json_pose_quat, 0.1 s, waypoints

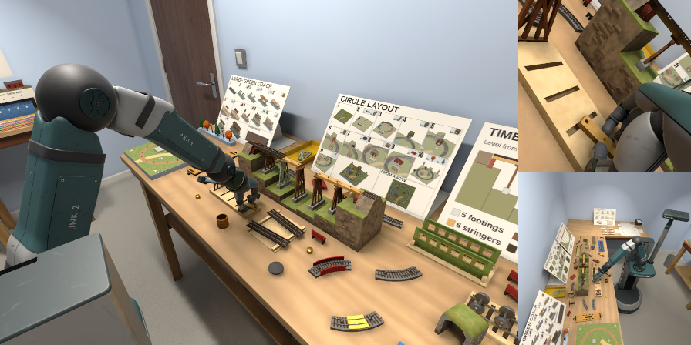R 283 -482 11, -3 -1 -100, 43 -90 0, 6, tips 18 30 107, 19 59 108, 6 44 74. Base. Camera -361 -154 562, 74 -43 -51, -53 -84 -7
{"arm": {"position": [0.283, -0.482, 0.011], "rotation": [0.003, 0.975, 0.221, -0.014], "gripper": 0.006, "thumb": [0.018, 0.030, 0.107], "index": [0.019, 0.059, 0.108], "middle": [0.006, 0.044, 0.074]}, "base": [0.000, 0.000, 0.000]}

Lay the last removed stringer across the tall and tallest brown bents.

{"arm": {"rotation": [0.004, 0.976, 0.218, -0.014], "gripper": 0.000, "thumb": [0.018, 0.034, 0.107], "index": [0.019, 0.054, 0.108]}, "base": [-0.001, 0.000, 0.000]}
